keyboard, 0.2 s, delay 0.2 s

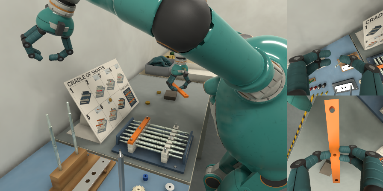R 186 413 925, 0 100 1, -96 0 -28, 16, tips 0 -18 129, 12 16 130, -12 16 130. L -281 144 532, -51 86 10, 71 35 61, 19, tips 0 18 129, 12 -17 131, -12 -17 130. Base. Camera 554, 0 43 90, 100 -1 0

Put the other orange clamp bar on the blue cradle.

R> a13 f6 s53 e7 x14
